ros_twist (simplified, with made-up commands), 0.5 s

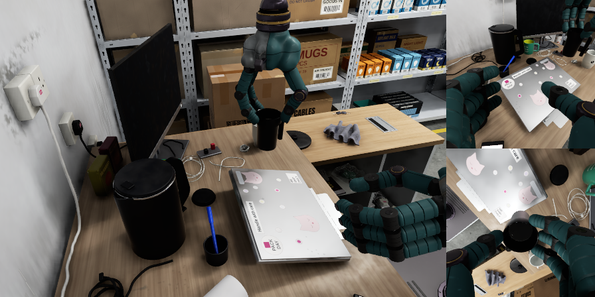R 698 -344 270, 1 0 -100, 82 -58 0, 72, tips 0 -51 231, 37 29 234, 0 50 234, -37 36 234. L 631 22 227, 72 -60 -35, -64 -77 0, 88, tips 0 60 231, 37 -56 234, 0 -56 234, -37 -57 234. Camera 987 419 682, -16 -82 -55, -98 22 -4

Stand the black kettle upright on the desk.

right_twist: {linear: {x: -0.058, y: -0.131, z: -0.024}, angular: {x: -0.01, y: 0.01, z: 0.72}}
right_gripper: {position: 0.057}
right_thumb: {thumb_x: 0.000, thumb_y: 0.000, thumb_z: 0.000}
right_index: {index_x: 0.000, index_y: 0.000, index_z: 0.000}
right_middle: {middle_x: 0.000, middle_y: 0.000, middle_z: 0.000}
right_ring: {ring_x: 0.000, ring_y: 0.000, ring_z: 0.000}
left_twist: {linear: {x: 0.000, y: 0.000, z: 0.000}, angular: {x: 0.00, y: 0.00, z: 0.00}}
left_gripper: {position: 0.088}
left_thumb: {thumb_x: 0.000, thumb_y: 0.000, thumb_z: 0.000}
left_index: {index_x: 0.000, index_y: 0.000, index_z: 0.000}
left_middle: {middle_x: 0.000, middle_y: 0.000, middle_z: 0.000}
left_ring: {ring_x: 0.000, ring_y: 0.000, ring_z: 0.000}
